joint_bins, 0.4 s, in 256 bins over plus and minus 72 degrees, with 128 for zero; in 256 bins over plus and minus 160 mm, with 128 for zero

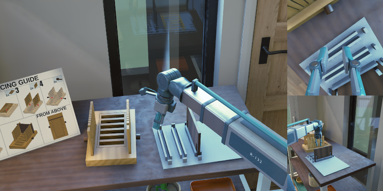R joints 59 95 92 83 6 -84 -26, 421 -565 117, 18 -11 -98, -53 -85 0, 27. Torso joints 649. Base. Camera 591 770 1208, -7 -81 -58, -99 12 -4

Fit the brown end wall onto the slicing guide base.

133 137 113 113 121 108 174 73 128 128 128 128
